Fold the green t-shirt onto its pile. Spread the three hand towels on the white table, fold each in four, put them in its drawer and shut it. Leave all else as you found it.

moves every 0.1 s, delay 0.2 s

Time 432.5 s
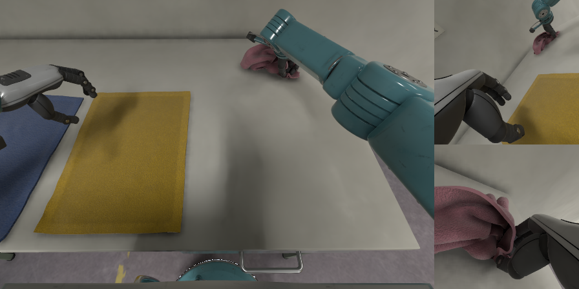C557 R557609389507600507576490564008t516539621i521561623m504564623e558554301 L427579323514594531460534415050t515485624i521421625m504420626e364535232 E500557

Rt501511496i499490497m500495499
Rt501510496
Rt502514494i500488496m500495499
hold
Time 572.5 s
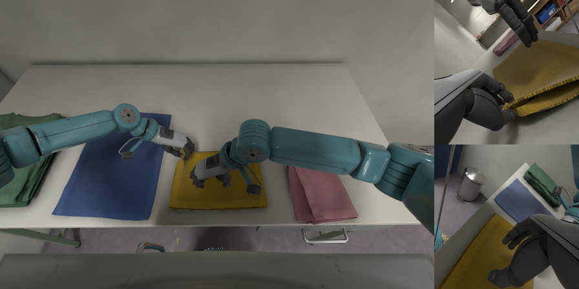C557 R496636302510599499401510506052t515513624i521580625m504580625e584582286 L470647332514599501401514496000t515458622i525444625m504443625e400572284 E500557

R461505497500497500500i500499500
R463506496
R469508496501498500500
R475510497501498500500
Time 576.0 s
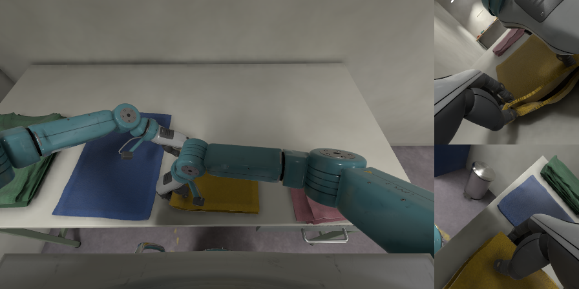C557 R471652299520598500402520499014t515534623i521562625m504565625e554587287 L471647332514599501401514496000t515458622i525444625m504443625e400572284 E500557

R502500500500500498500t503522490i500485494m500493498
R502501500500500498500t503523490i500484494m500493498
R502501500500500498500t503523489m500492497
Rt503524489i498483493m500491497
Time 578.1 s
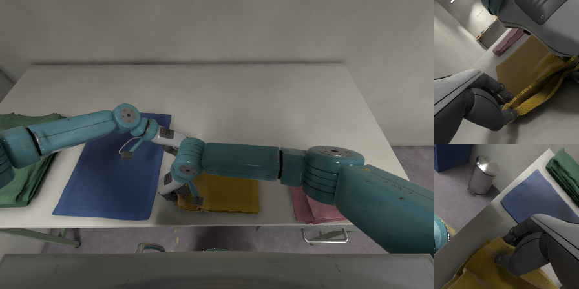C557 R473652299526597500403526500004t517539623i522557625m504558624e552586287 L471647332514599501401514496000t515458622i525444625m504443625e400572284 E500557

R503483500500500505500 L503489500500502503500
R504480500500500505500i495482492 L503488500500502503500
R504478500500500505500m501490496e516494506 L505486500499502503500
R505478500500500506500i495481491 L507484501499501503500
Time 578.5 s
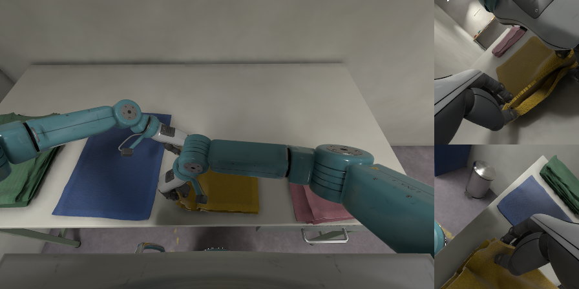C557 R473647299520598500402520500003t519539623i526557625m504558625e556586288 L471644332511599501401511498000t516458622i525444625m504443625e399570285 E500557

R510477500500500506500i498480491 L511482500500501503500
R515477500499500505500t503528486 L515481500500500503500
R518479500499500505500 L518482500500500503500e508485512
R519482500500500505500 L520484500500500503500
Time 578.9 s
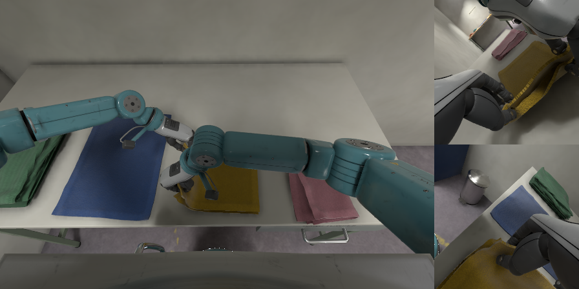C557 R476637299512599500401512500002t515540623i516558625m504557625e564584290 L475637332507600500400507499000t516458622i525444625m504443625e400565288 E500557

R521486500500500504500 L522486500500500502500
R522489500500500503500 L522489500500500502500
R522491501500500503500 L522491500
R522493500500500503500 L522493500500501501500
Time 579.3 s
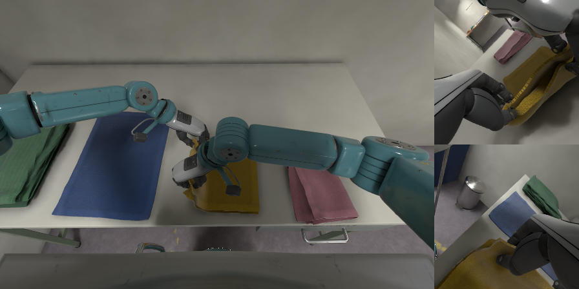C557 R483631299506600500400506500002t515540623i516558625m504557625e575582289 L482631332504600500400504499000t516458622i525444625m504443625e404560293 E500557

R520495500499500503500 L519495500500500502500
R516496500 L515495500
R509498500500500501500 L509497500
hold
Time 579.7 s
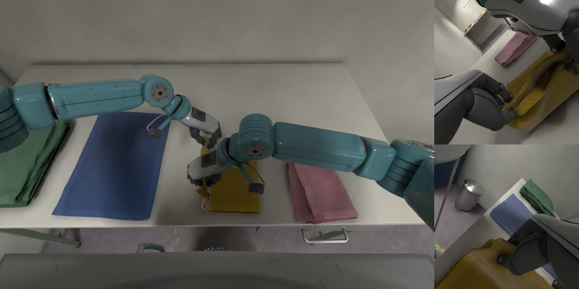C557 R493627299501600500400501500002t515540623i516558625m504557625e586580287 L492627332501600500400501499000t515458622i525444625m504443625e410559297 E500557

hold
hold
hold
R504500500 L506500501500501500500
R508500501 L512500501
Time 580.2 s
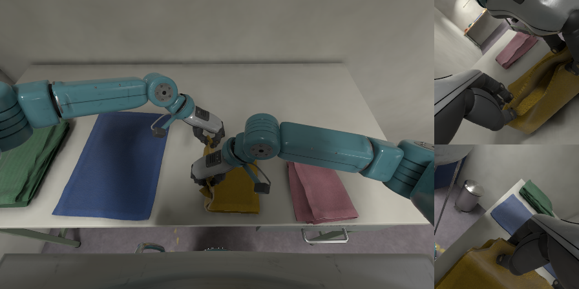C557 R495627299500600500400500500002t515540623i516558625m504557625e589580286 L493627332501600500400501499000t515458622i525444625m504443625e412558298 E500557

R512500501 L516500501500501501500e515497507
R514500501500501500500 L518500501
R515500501 L520499501500501500500
R516501500500501500500 L521500500
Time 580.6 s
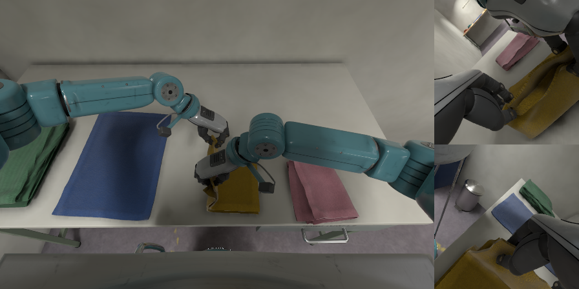C557 R497627299500600500400500500002t515540623i516558625m504557625e591579285 L497627332501600500400501500000t516458622i525444625m504443625e415558299 E500557

R519504500 L522504500500501500500
R522507499500501500500 L522508500501501500500
R521510499500502500500 L521511499501502500500
R519512499 L519512498
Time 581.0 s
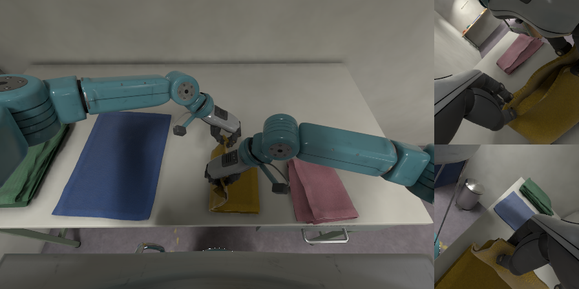C557 R505628300500600500400500501002t515540623i516558625m504557625e597578282 L506627333500600500400500501000t516458622i525444625m504444625e423559301 E500557

R517513499499501500500 L516513499500501500500
R515513499 L514513499500501500500
R512512499500501500500 L512511499
R509510499 L509508500
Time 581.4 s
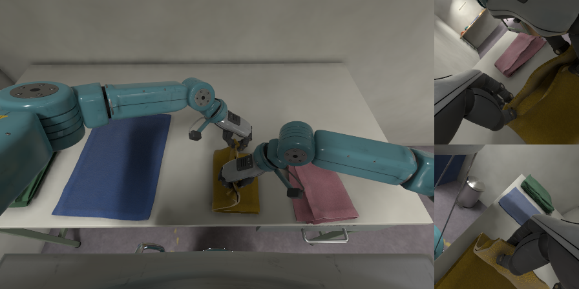C557 R513632299500600500400500503002t515540623i516558625m504557625e604577277 L514632332500600500400500503000t516458622i525444625m504444625e432563301 E500557

R505505500500501500500 L505505500500501500500
R501502500
hold
hold
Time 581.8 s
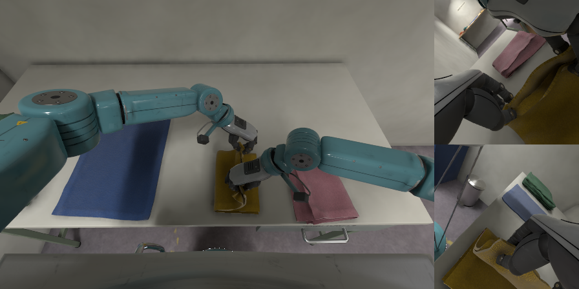C557 R517636299500600500400500505002t515540623i516558625m504557625e606577274 L518636332500600500400500504000t516458622i525444625m504444625e437565301 E500557

hold
L500500500
R498497500 L498498500
R495493500 L494494500e493493502
R491489501 L491490501e489490503
R488487501 L488488501
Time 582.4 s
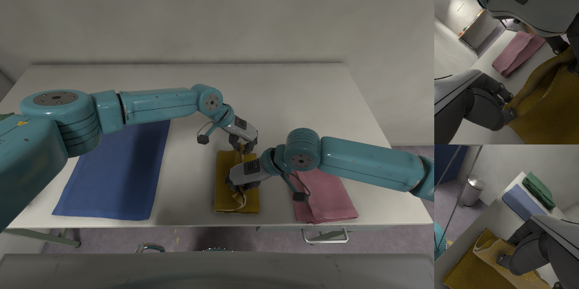C557 R517636299500600500400500505002t515540623i516558625m504557625e606577274 L518636332500600500400500505000t516458622i525444625m504444625e436565301 E500557

R486486501 L486487500
R485485501 L485486501
R483484501 L483487501
R481484501 L481488501
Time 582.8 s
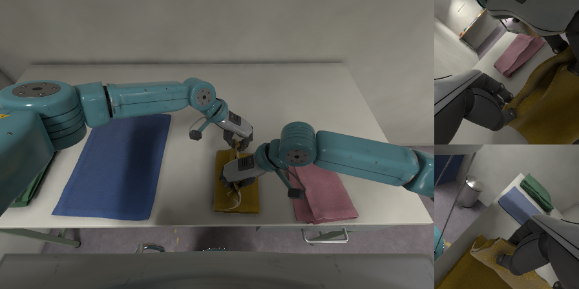C557 R512631299500600500400500505002t515540623i516558625m504557625e603577277 L513631332500600500400500505000t516458622i525444625m504444625e431561302 E500557

R478485501 L478489501
R477486501e481498515 L476489501
R480491501 L480493502
R487499501 L487499501
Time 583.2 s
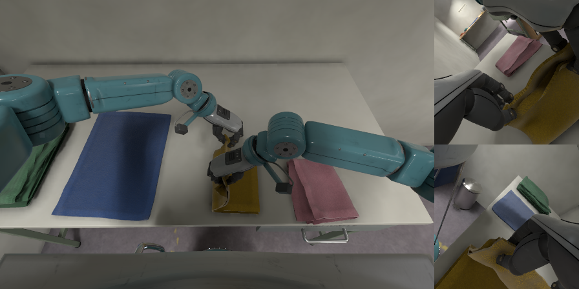C557 R504624300500600500400500505002t515540623i516558625m504557625e597577282 L505626332500600500400500505000t516458622i525444625m504444625e422558301 E500557

R493508500 L494508500
R498516500 L499515500
R505520499 L505518500e509507500
R513519499 L513518499
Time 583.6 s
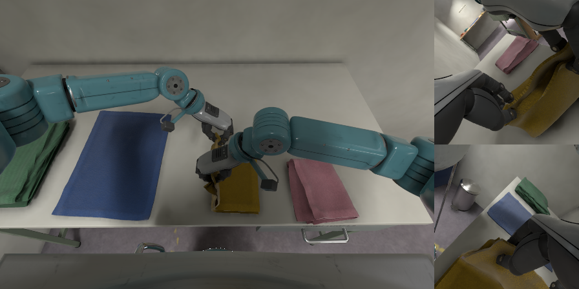C557 R498624300500600500400500505002t515540623i516558625m504557625e592578286 L499625333501600500400501505000t516458622i525444625m504444625e417558300 E500557

R519518499 L519516499
R521517499 L521515499
R520516499 L520515499
R518515499 L518514499
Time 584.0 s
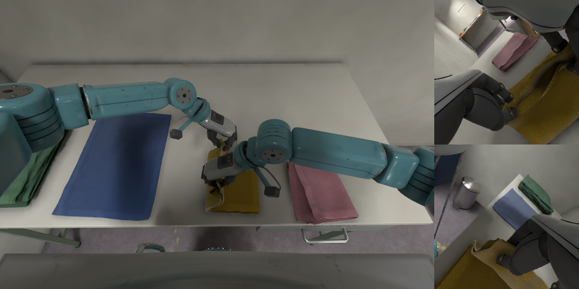C557 R501631300500600500400500505002t515540623i516558625m504557625e595580282 L503632333500600500400500505000t516458622i525444625m504444625e423562300 E500557

R516515499 L516513499
R515515499 L515513499
R514513499 L513512499
R512510500 L511510499
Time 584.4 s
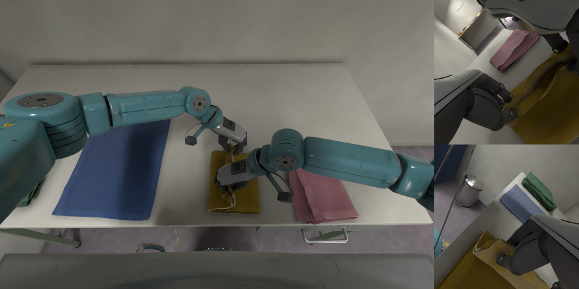C557 R510638299500600500400500505002t515540623i516558625m504557625e601580277 L511639332500600500400500505000t516458622i525444625m504444625e432566300 E500557

R507507500 L508506500
hold
hold
hold
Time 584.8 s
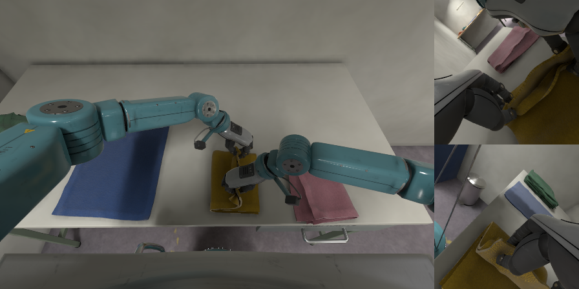C557 R515643299500600500400500505002t515540623i516558625m504557625e604580275 L516643332500600500400500505000t516458622i525444625m504444625e437569299 E500557

R503501500 L502501500
R506502500 L504502500
R509503499 L506503500
R510504499 L507503500
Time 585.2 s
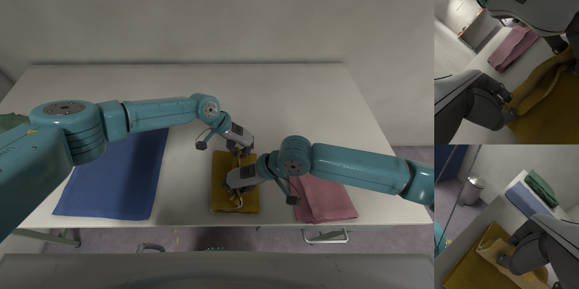C557 R516643299500600500400500505002t515540623i516558625m504557625e604580274 L517643332500600500400500505000t516458622i525444625m504444625e438569299 E500557

R510504499 L507503499
R510504499 L507503499
R508503499 L506503500
R506503500 L505503500
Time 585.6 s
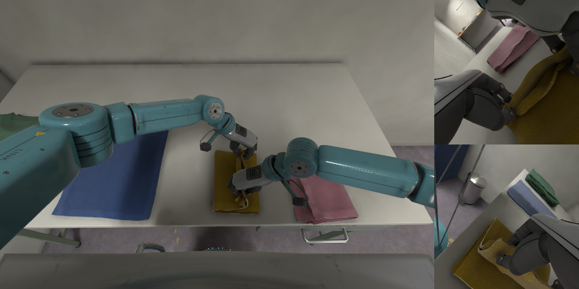C557 R519645299500600500400500505002t515540623i516558625m504558625e607579273 L520645332500600500400500505000t516458622i525444625m504444625e441570298 E500557

R504502500
hold
hold
hold
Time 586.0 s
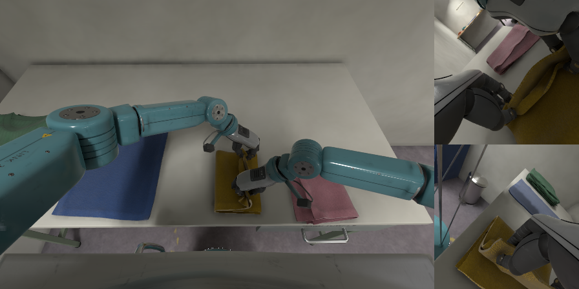C557 R522646299500600500400500505002t515540623i516558625m504558625e608578271 L521646332500600500400500505000t516458622i525444625m504444625e443571298 E500557

R500500500500500499500t503522491i504484494m500493497 L501500500500500499500t503476489i495518492m500510496
R501500500500500498500t502519493i504486495m500494497 L502500500500500497500t501488496i495510496m500505498
R502500500500500497500t501513495i502489496m500496498 L502500500500500497500t500502501i495500500m500499500
R502500500500500497500t499502499i500496499m500499499 L501500500500500497500t500507502i494496501m501498500
R502499500500500497500t498493501i500503500m500503500 L502500501500500497500t500511502i497494500m501495500
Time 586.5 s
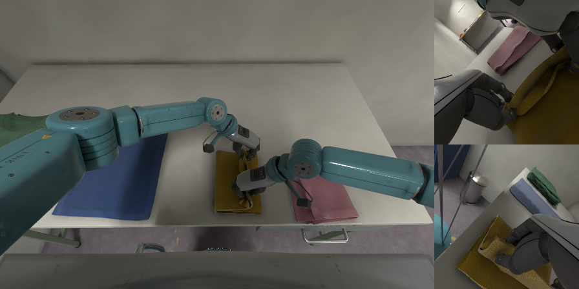C557 R522646299501600500400501505003t517540623i521558625m504558625e608578272 L522646332502600500400502505000t516458623i527445625m504443625e443572297 E500557

R502500500500500497500i501502500m500502500 L502500500500500497500t501507501i498497500m500498500
R502500500500500497500t498490500i501506500m500506500 L502500500500500497500t500510500i498493500m500494500
R501500500500500497500t499495500i500502500m500502500 L502500500500500497500t500502500i500498500m500499500
R501499500500500496500t500493500i500506500m500506500 L502499500500500497500t500504500i501495500m500495500
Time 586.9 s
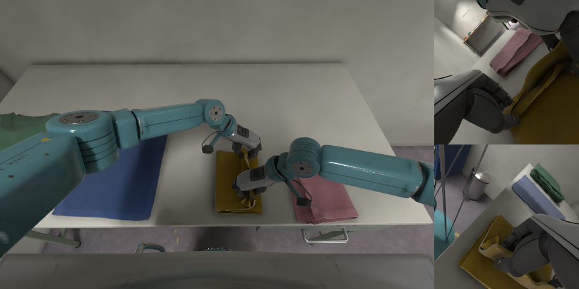C557 R523646299506600500400506505011t516535624i521560625m504561625e608578272 L523646332507600500400507505014t515468625i521439626m504439625e442573297 E500557

R502499500500500496500t500498500i500502500m500502500 L502499499499500496500t500500499i501499500m500498500
R502499500500500496500t500494500i500506500m500506500 L501499499499500496500t500505500i500494500m500494500
R502499500500500496500t500499500i500502500m500502500 L501499500500500496500t500501500i500499500m500499500
R502499500500500496500t500494500i500507500m500507500 L502499500500500496500t500506500i500494500m500494500
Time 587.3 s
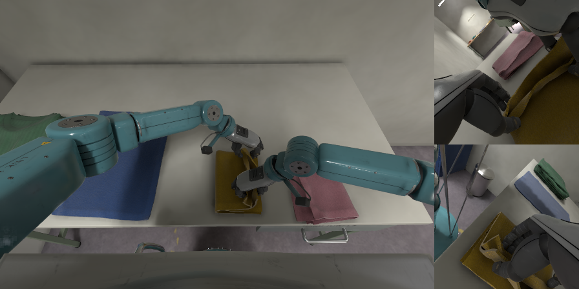C557 R524646299512599500401512505024t515527624i521566625m504566625e607578273 L524645332512599499401512505023t515472624i521434626m504434625e442575296 E500557

R501499500499500496500t500498500i500502500m500502500 L502499500500500495500t500502500i500499500m500498500
R501499500499500495500t500493500i500507500m500506500 L502499500500500496500t500507500i500493500m500493500
R502499500500500496500m500505500 L501500500500500496500t500506500i500494500m500494500
R501499500500500498500t500495500
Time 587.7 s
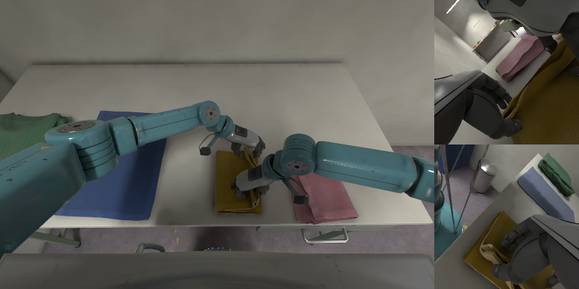C557 R525645299517599499402517505033t515523624i521571625m504572625e606578275 L525645332518598499402518505032t515477624i521430626m504429625e441577295 E500557

R501500500500500499500 L500500500
Le500497502
hold
hold
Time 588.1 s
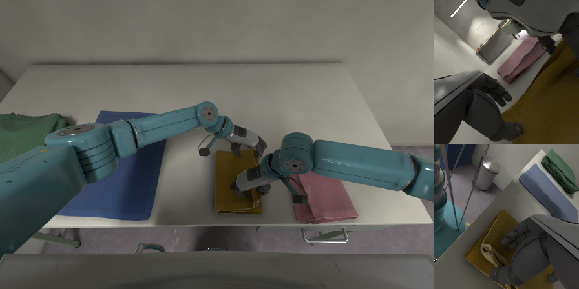C557 R526645299521598499402521505043t515518624i521576625m504576625e605578276 L525645332521598499402521505044t515482624i521424626m504424626e440578294 E500557

R504500499 L505500500
R509500499 L510500500
R514499499 L514499499
R516499499 L515499499
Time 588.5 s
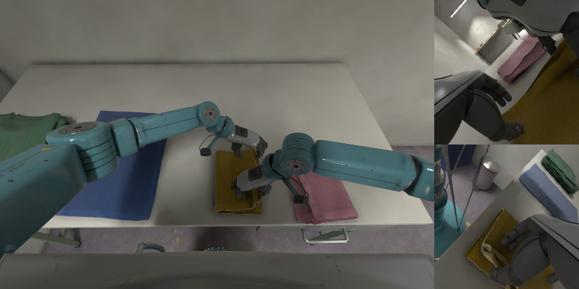C557 R527645298521598499402521505044t515517624i521576625m504576625e605577276 L526645332521598499402521505044t515482624i521424626m504423626e441577294 E500557

R515499499 L515499499
R514499500 L514498499
R512497500 L513496499
R511494500 L511494500
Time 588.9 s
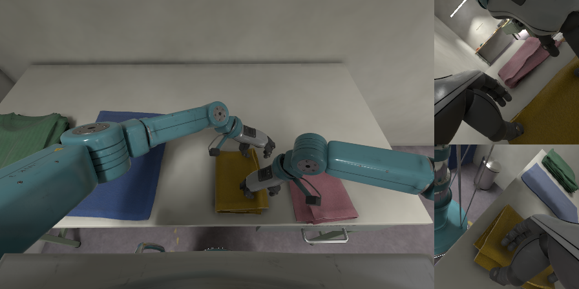C557 R533645298521598499402521505044t515517624i521576625m504576625e610575273 L533644331521598499402521505044t515482624i521424626m504423626e447577294 E500557

R510490500 L511490499
R510486500 L510487500
R508484499 L510485499
R508485499 L508484499
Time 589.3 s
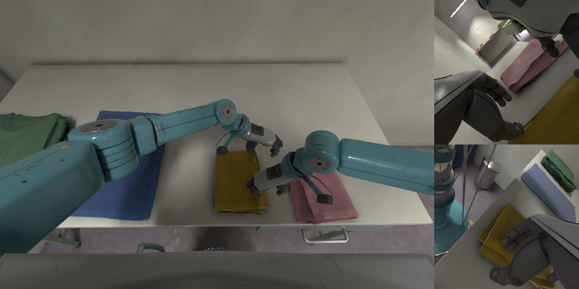C557 R537642298521598499402521505044t515517624i521576625m504576625e613572271 L537642331521598499402521505044t515482624i521424626m504423626e451576294 E500557

R506487500 L506486500e500490506
R505490500 L505490500
hold
R501498500 L501498499
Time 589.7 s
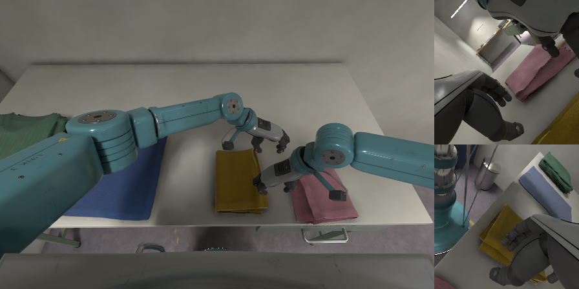C557 R540636298521598499402521505044t515517624i521576625m504576625e617568269 L540635331521598499402521505044t515482624i521424626m504423626e451572296 E500557

hold
hold
R501499504500506501500 L489499504500494501500m500501500
R503498507501512502500t500501500m500499500 L478497506499487501500i500501500
